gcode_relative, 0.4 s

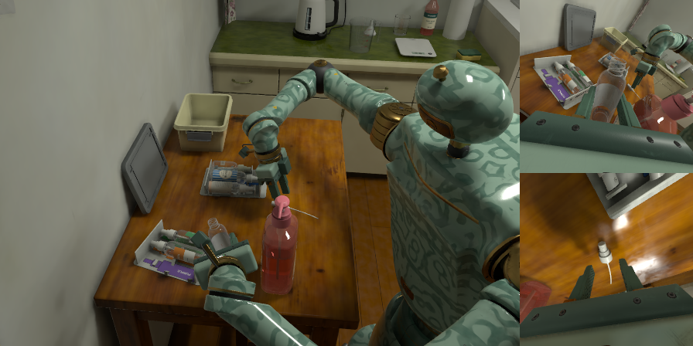R 373 -328 811, -26 19 -95, -59 -80 0, 46. L 581 -86 919, -11 -93 -36, -96 0 28, 37. Base. Camera 687 585 1618, -21 -77 -60, -97 25 1

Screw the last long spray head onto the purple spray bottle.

T1 G91 G1 X-1.4 Y1.7 Z-29.0 A0.0 B0.0 C0.2 S45.6
T2 G91 G1 X0.0 Y0.0 Z0.0 A0.0 B0.0 C0.0 S32.1
